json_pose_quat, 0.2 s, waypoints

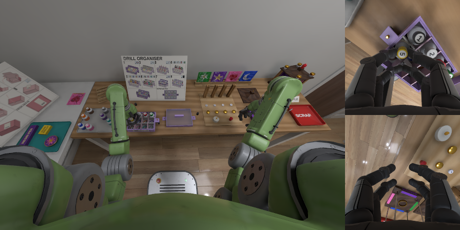R 408 -424 119, 0 0 -100, 88 48 0, 26, tips 18 -21 146, 18 21 147, -18 21 147, -18 -21 147. L 452 238 53, 1 0 -100, 71 -71 1, 16, tips 18 15 146, 18 -16 146, -18 -6 143, -18 6 143. Base. Camera 101 -2 685, 53 -1 -85, -2 -100 0
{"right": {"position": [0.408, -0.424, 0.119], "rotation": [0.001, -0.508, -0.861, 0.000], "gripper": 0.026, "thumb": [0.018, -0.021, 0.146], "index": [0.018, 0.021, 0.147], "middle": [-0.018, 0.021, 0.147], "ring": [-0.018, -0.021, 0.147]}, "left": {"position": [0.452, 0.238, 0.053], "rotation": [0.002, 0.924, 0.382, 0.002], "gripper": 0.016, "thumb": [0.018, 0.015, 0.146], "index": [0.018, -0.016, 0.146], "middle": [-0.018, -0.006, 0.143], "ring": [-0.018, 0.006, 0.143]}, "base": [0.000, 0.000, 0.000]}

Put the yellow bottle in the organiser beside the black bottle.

{"right": {"position": [0.408, -0.424, 0.118], "rotation": [0.000, -0.508, -0.862, -0.001], "thumb": [0.018, -0.021, 0.147], "index": [0.018, 0.022, 0.147], "middle": [-0.018, 0.022, 0.147]}, "left": {"rotation": [0.002, 0.923, 0.384, 0.002], "gripper": 0.021, "thumb": [0.018, 0.018, 0.147], "index": [0.018, -0.019, 0.146], "middle": [-0.018, -0.008, 0.143], "ring": [-0.018, 0.009, 0.143]}}
